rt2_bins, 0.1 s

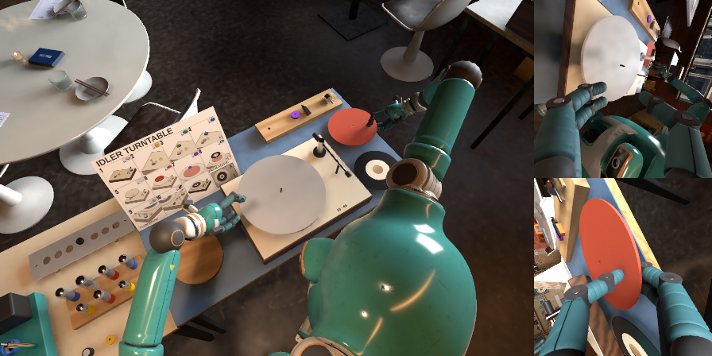R 246 -644 33, 62 34 -70, -62 -33 -71, 1, tips 0 -7 143, 12 10 146, -12 11 145. L 403 18 281, -13 -75 -64, -11 -63 77, 44, tips 0 31 145, 12 -30 147, -12 -30 146. Base. Camera 115 251 1063, 30 -40 -87, -84 -54 -4

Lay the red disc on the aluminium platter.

0 128 128 130 132 120 128 255 128 128 129 128 128 128 128 128 128 128 128 128 128 128 128 167 128 128 128 128 128 128 128 128 128 128 128 128
